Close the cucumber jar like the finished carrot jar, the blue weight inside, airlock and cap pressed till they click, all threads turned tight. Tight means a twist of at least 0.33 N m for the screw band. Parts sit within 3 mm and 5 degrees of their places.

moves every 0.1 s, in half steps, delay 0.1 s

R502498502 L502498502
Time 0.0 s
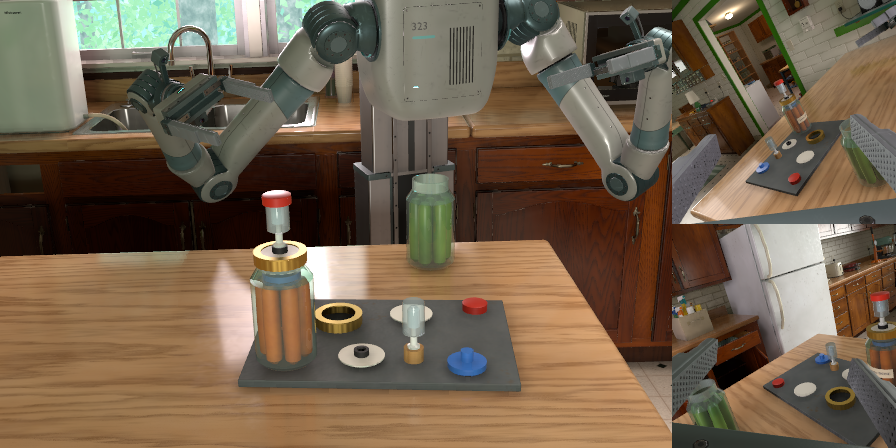C520 R457576609575507435438538432128e422631711 L609567633421507439444532577128e664639710

B500496502
B499486506
B499473511
B498460516
B498449521
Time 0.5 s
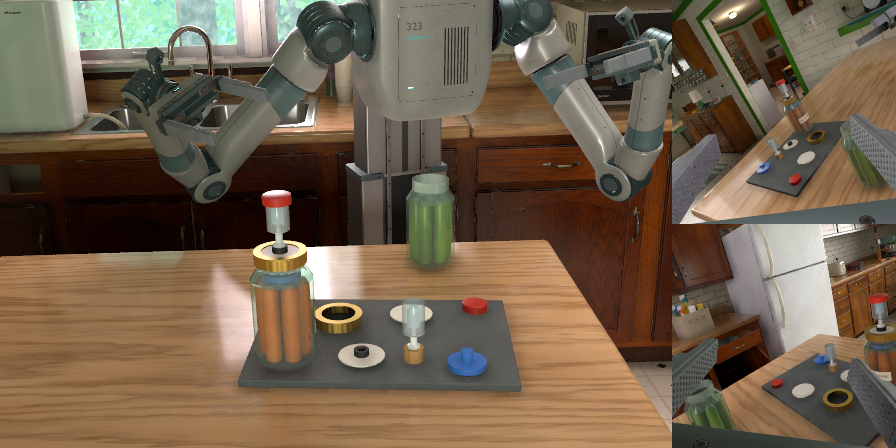C520 R454576605577507436439538431128e418631708 L606567633422507437442531575128e659639710

R490502500 L490498500 B498441525
B498437526
B498436527
B498439526
B498444524
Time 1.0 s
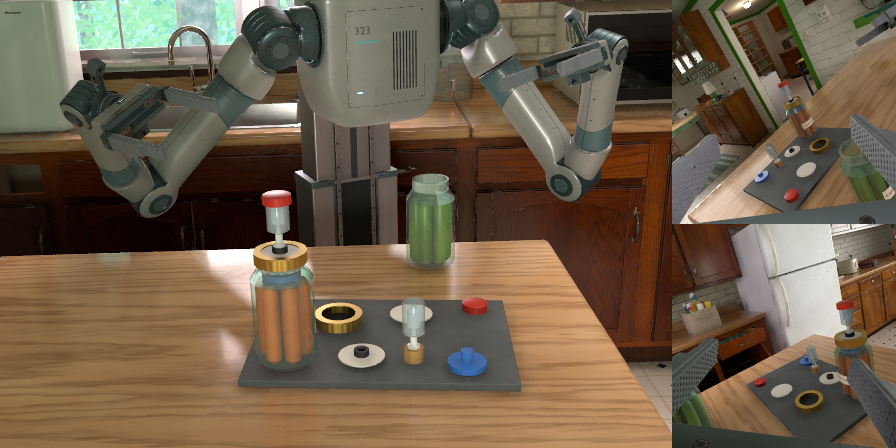C520 R435576588582507444446538425128e392631688 L583567629428507430436532570128e632639712

B498452520
B499463516
B499476510
B499489504
hold
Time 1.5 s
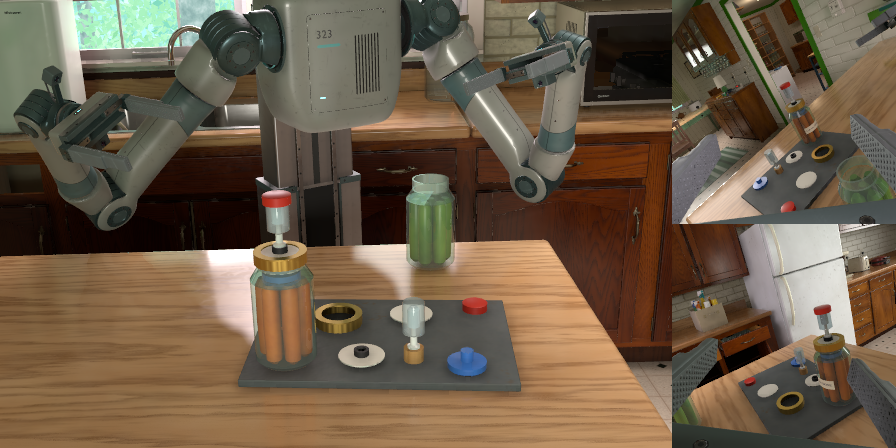C520 R424577576586507449450538422128e373631671 L570567625433507426432532566128e612639712

hold
hold
hold
hold
hold
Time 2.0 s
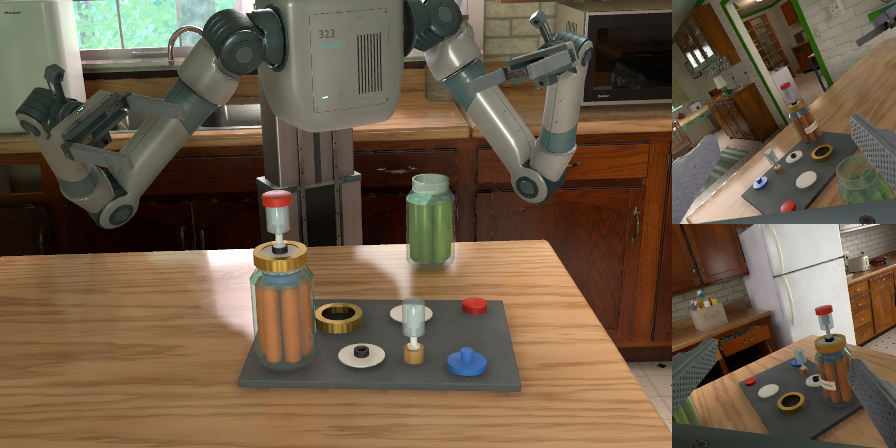C520 R425576576586507449450538422128e373631671 L571567626433507426432531566128e611639711

hold
hold
R539506482503498509484
R577516460509498519467
R605524444510496528500
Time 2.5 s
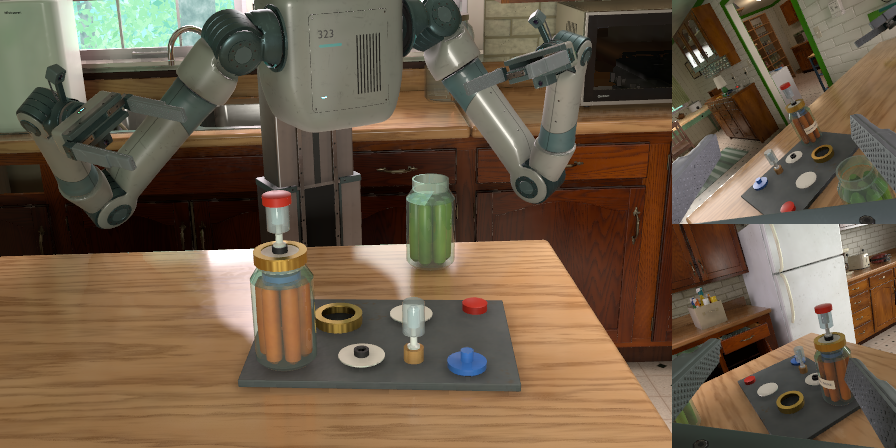C520 R428577574586510449450538422107e372631670 L570567626433507426432532566128e611639711

R610526441512498531484
R610526441512498531500
R609524443512498529486
R609524443512498529500
R607522444512498529489
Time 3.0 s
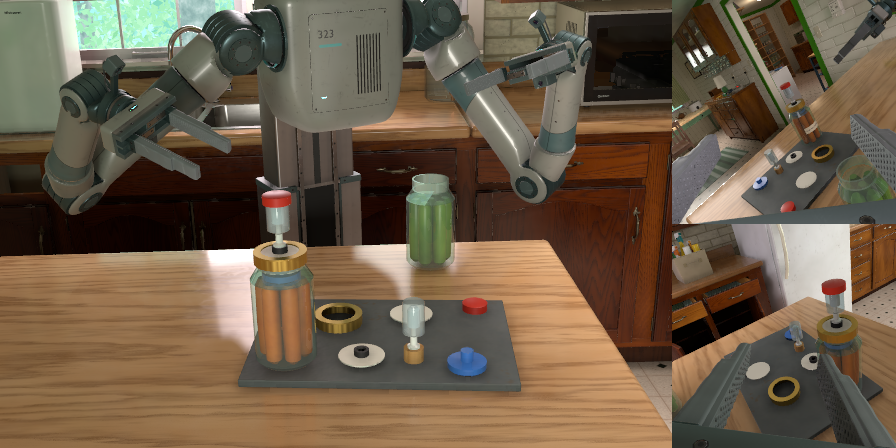C520 R452583561582533454444533424065e363616651 L570567626433507426432531566128e611639711

R597520450509498526500
R584518456508498523500
R574516464506498521492
R562512468507498519500
R550512471506500514500
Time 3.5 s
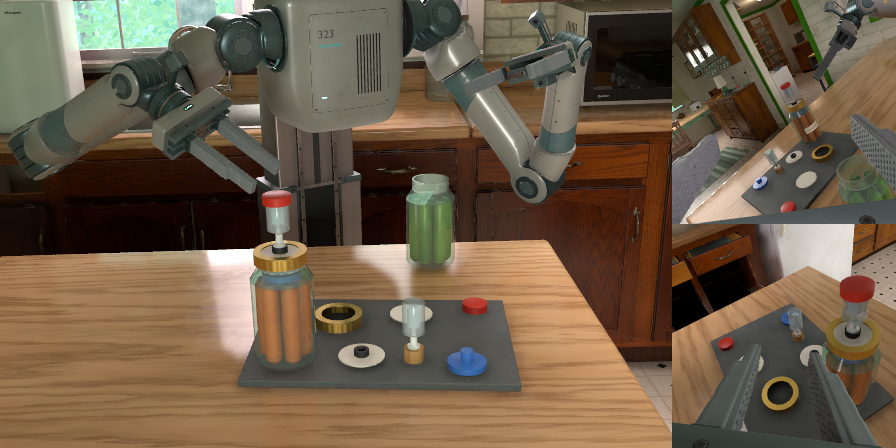C520 R472588550575551458440528425046e359590627 L570567626433507426431531566128e611639711

R545510474505500512500e543488434
R545510476505500512500e566532432
R554510472504498516494e597562421
R567512464505498518500e630574408
R582516458508498523500e648562398
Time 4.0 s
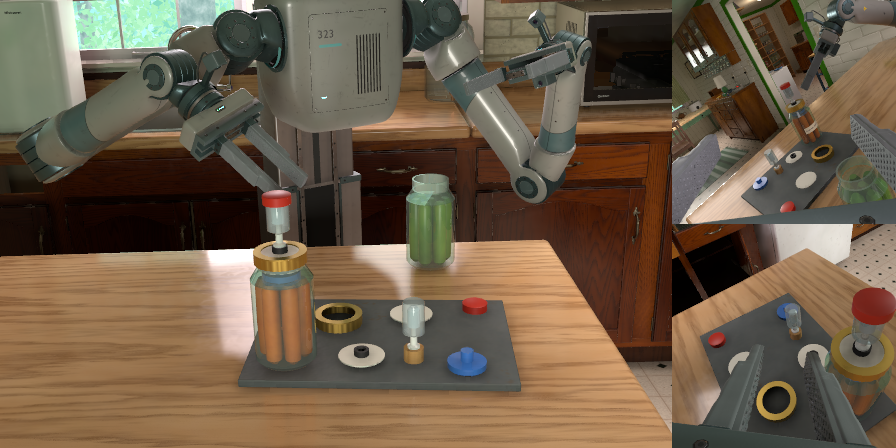C520 R482591543569561461437524426040e370588611 L570567626433507426432532566128e611639711

R594518451509498526500e654532396
R602518447508498530500
R604518446508496530500
R604518446508496530497
R602520445508496530497
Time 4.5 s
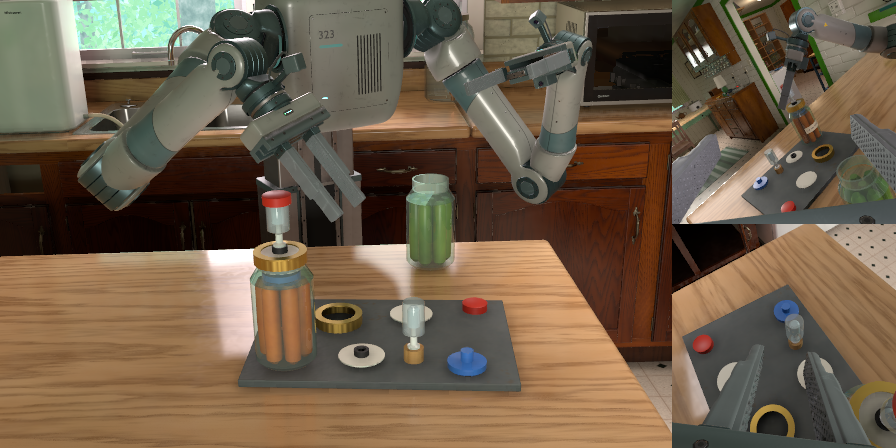C520 R504596531556576468435516425040e402594589 L571567626433507426431531566128e611639711

R603522443507498531500
R599530442508498530500
R596542445506498529500
R583564452505498525500
R573584459504498522500
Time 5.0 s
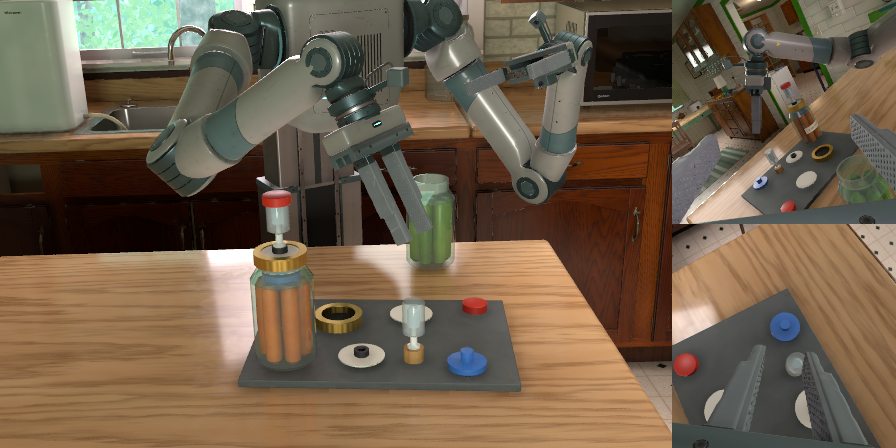C520 R526603518538589475435506424037e435584577 L571567626433507426431531566128e611639711

R558602465503500518500
R547604470502500515500
R529578481
R512542493499500504500
hold
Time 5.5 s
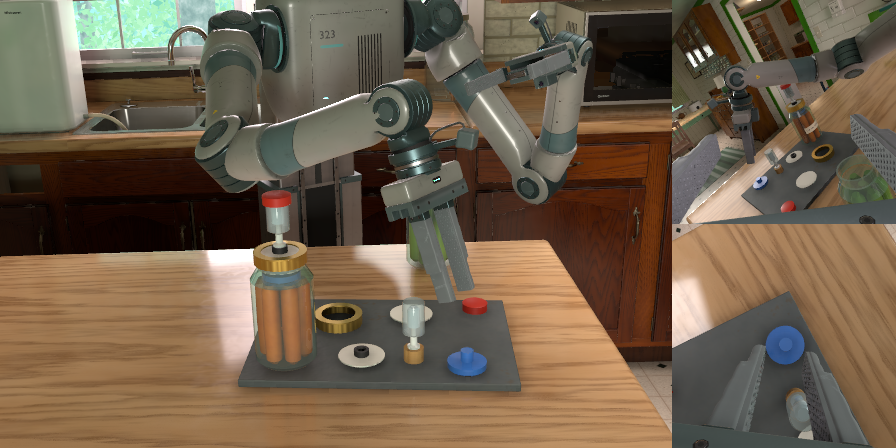C520 R538621511526594478435500424037e455583576 L571567626433507426431531566128e611639712

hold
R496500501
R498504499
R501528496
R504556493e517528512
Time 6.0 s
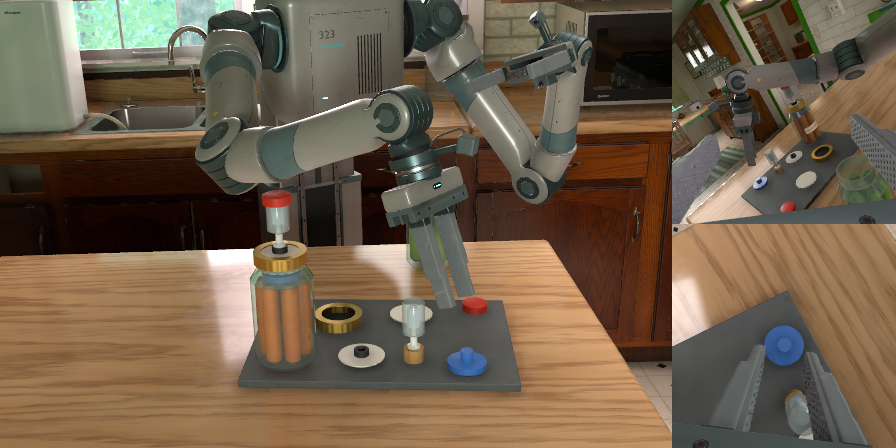C520 R538623511526594477435500424037e455584577 L571567626433507426432531566128e611639712

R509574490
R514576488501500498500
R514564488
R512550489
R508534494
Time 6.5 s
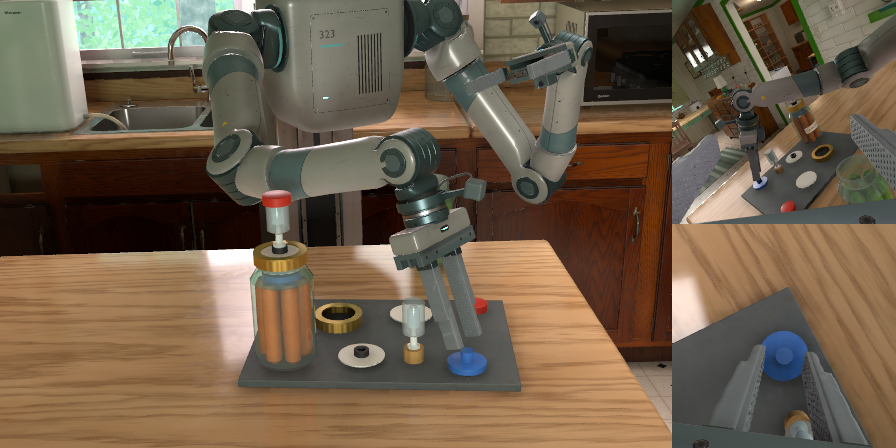C520 R540638508527594478435501424037e459590579 L571567626433507426431531566128e611639712

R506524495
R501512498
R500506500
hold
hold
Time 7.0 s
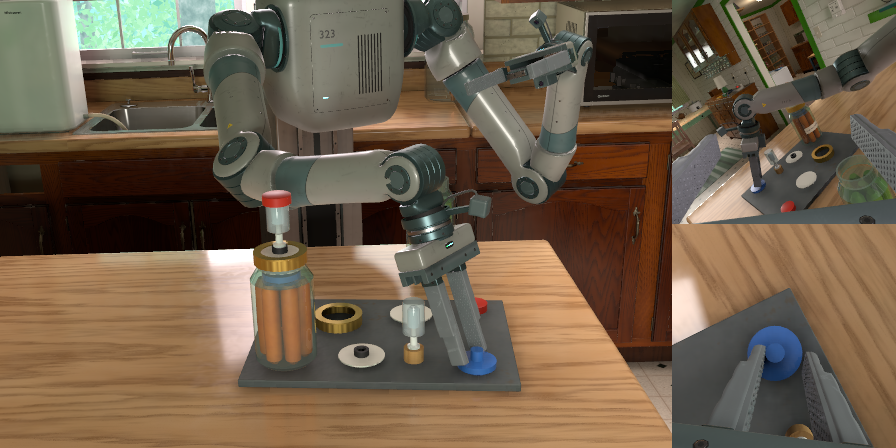C520 R542643507527594478435501424037e461591580 L571567626433507426431531566128e611639712

hold
R504498501
R511498503
R518498503
R519496506
R513496504
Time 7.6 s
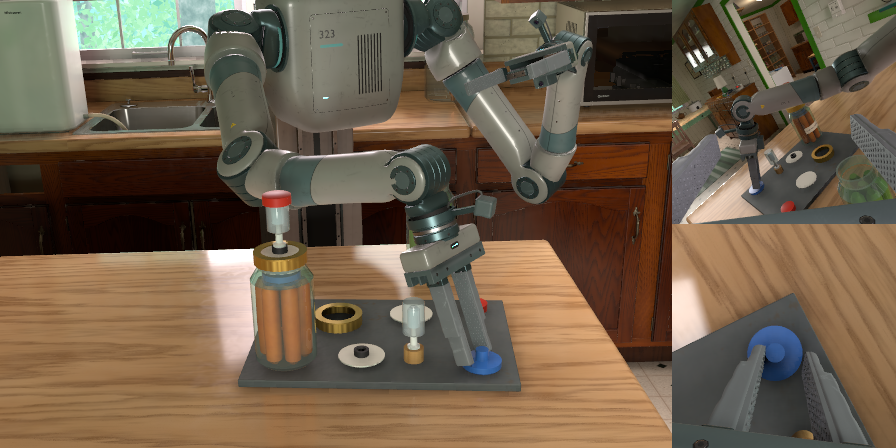C520 R544643508527594478435501424037e463591580 L571567626433507426432531566128e611639712

hold
hold
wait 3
R497498503
R496496505
hold
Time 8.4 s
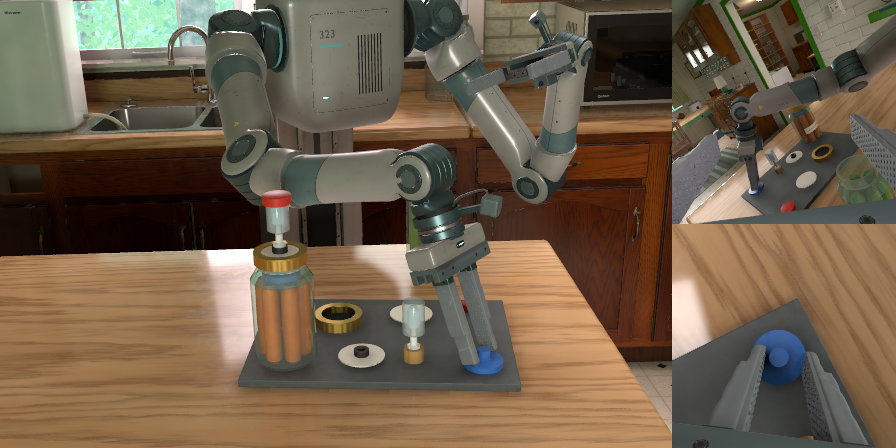C520 R545643508527594477435500424037e464590580 L571567626433507426432531566128e611639712

hold
hold
R501494502
R506492502
R510492503
R511498503
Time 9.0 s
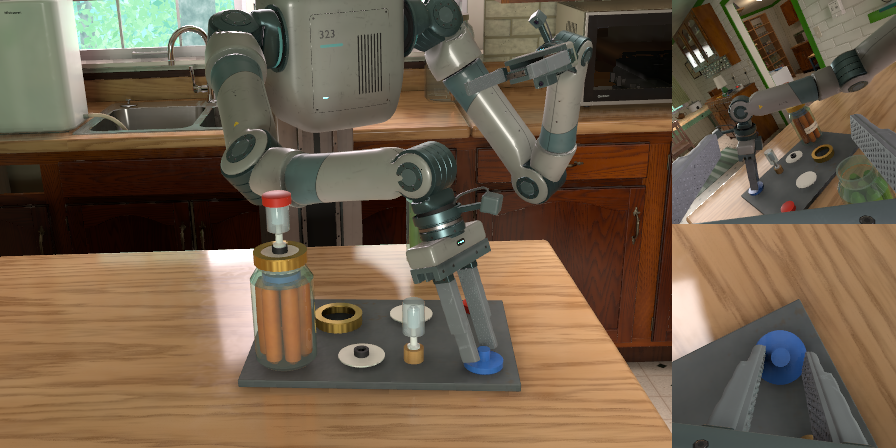C520 R546642508527594478435500424037e464590580 L571567626433507426432531566128e611639712

hold
hold
R499496502
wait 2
R499498502500500500476
hold
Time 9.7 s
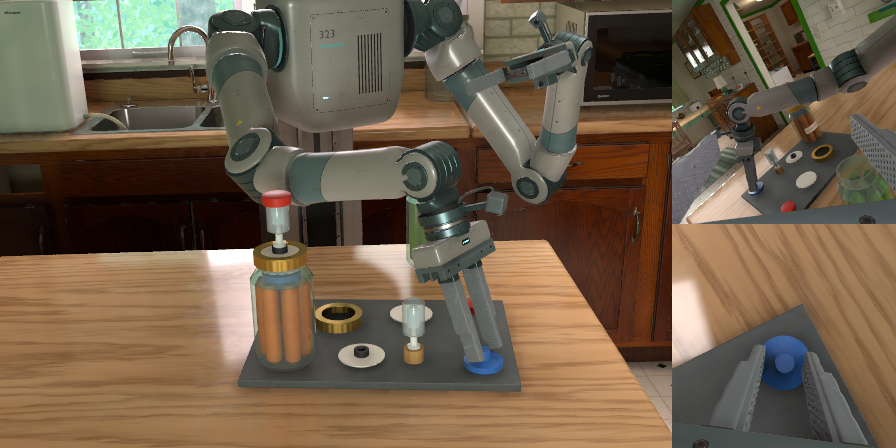C520 R547642508527594477435500424037e466590580 L571567626433507426432531566128e611639712

hold
hold
R498474508
R496434513500500500495
R493406538
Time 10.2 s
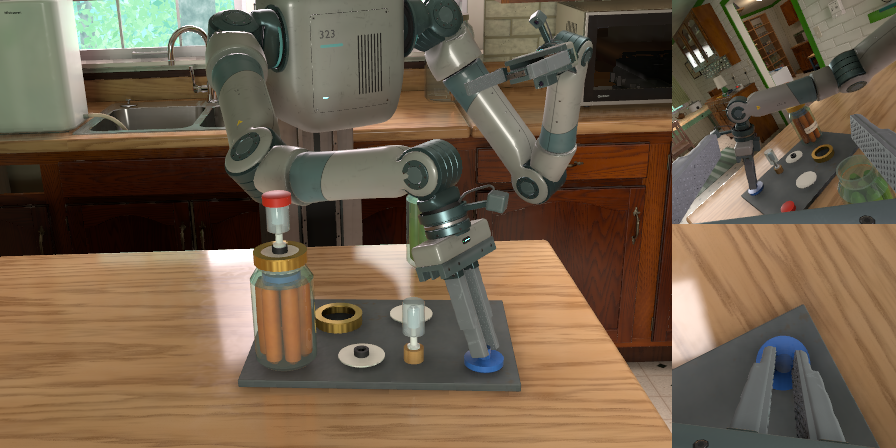C520 R547640509527594478435500424017e466590580 L571567626433507426432531566128e611639712

R487408571
R482428601e454518499
R480442615
R481448620 L498498501
R480448621
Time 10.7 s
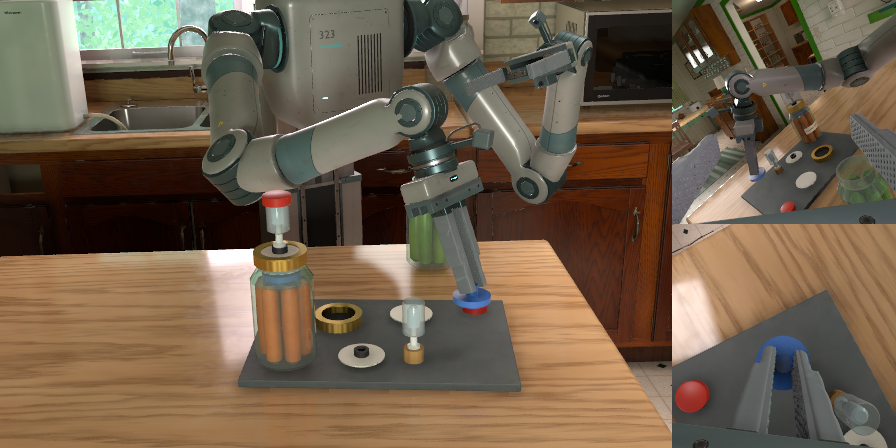C520 R545623526527593476435500424017e457590579 L571567626433507426432531566128e611639712

R480448621e473500498
R480448621e464474489
R480450621e458444479
R480450623e454422474
R480450623e462410474
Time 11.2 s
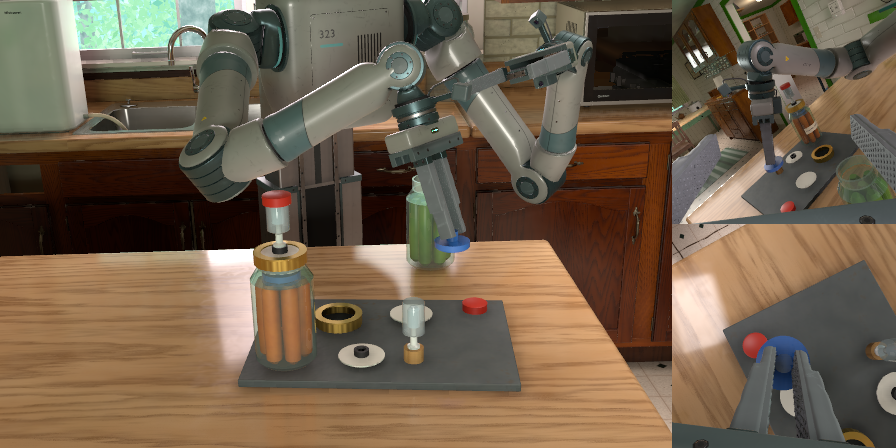C520 R541612552527593476435499424017e448588577 L571567626433507426432531566128e611639712

R480448623e475412478
R481448624e487416481
R481450624e496416484
R481454624e508414488
R483458626e516408490
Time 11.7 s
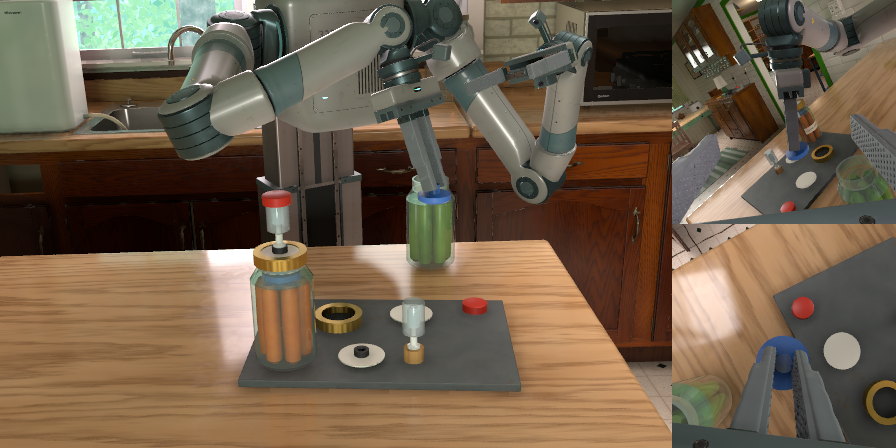C520 R537602576527593476435500424017e442569573 L571567626433507426432531566128e611639712

R484470629e533422495
R487486632e541428496
R490498610e544450501
R492500567
hold
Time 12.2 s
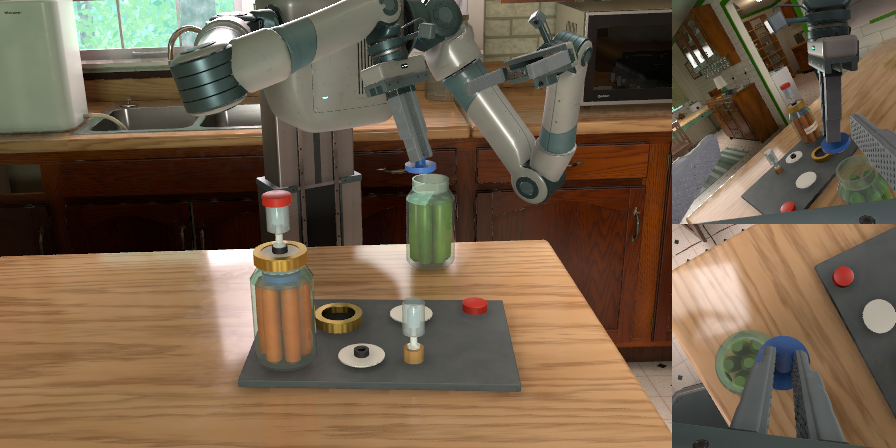C520 R534597605527593477435500424017e448552571 L571567626433507426432531566128e611639712

hold
hold
R499498502
R509502513
R526510531
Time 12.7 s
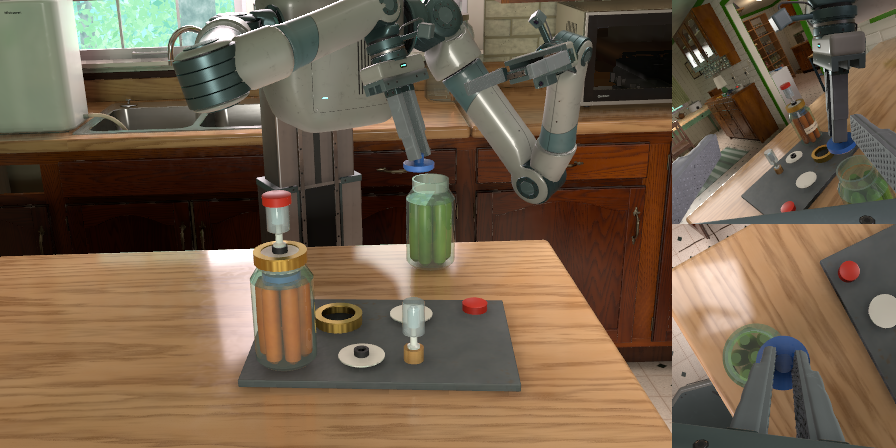C520 R534597606527594478435501424017e450551571 L571567626433507426432531566128e611639711

R534516539
R529518534
R516518522
R505520512
R498524506
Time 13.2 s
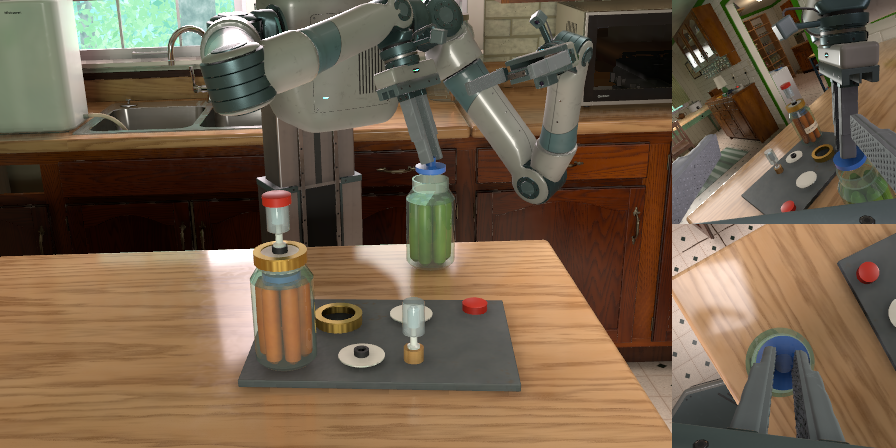C520 R540601612527594477435500424017e459553572 L571567626433507426431531566128e611639711

R497530503
R498536501
R498544501
R498544501
R498536501
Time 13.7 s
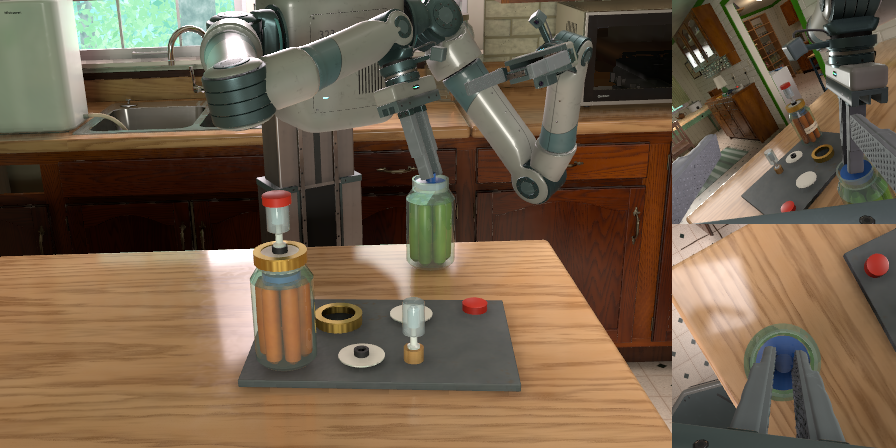C520 R540609612527594478435500424017e459558572 L571567626433507426431531566128e611639711

R498524501
hold
hold
hold
hold
R498500501500500500510
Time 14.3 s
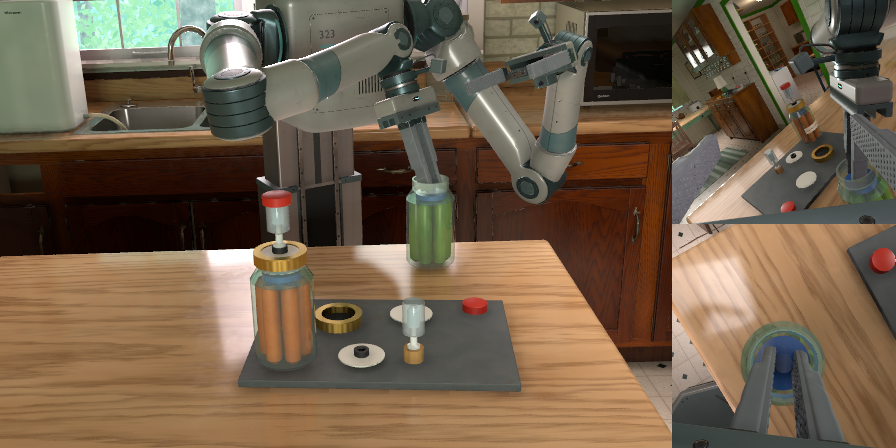C520 R539613612527594478435500424017e459562572 L571567626433507426432531566128e611639711

R498500501500500500506
hold
hold
R499492504
R499466504e504472499
R498436499500502500500e503450497
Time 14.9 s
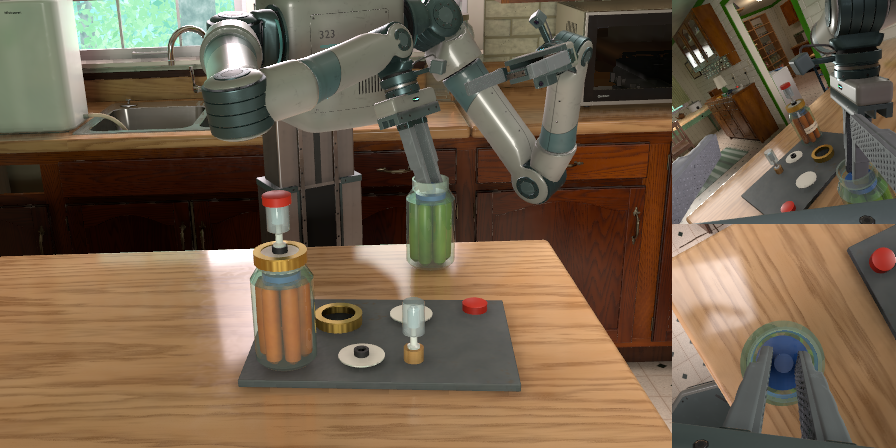C520 R539613612527594478435500424023e459563572 L571567626433507426431531566128e611639711

R491416481500508500503e491436495 Le501498498
R482416457500518500508
R468438419500532500500e441440495
R458466389500544500505e422448495
R451488372500552500500e421464499
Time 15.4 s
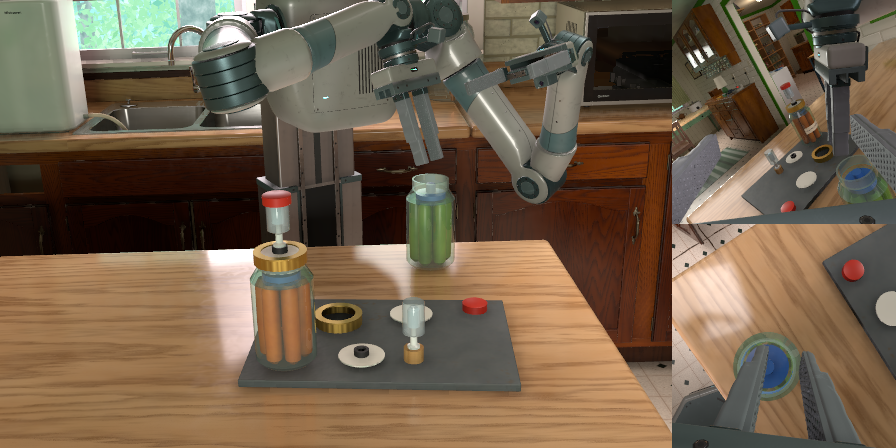C520 R537598606525594475428500430031e455550572 L571567626433507426431531566128e611639712

R450496368500554500503
R450506368500554500500
R452512369498554499500
R451526372498554501500
R451534377498554501500
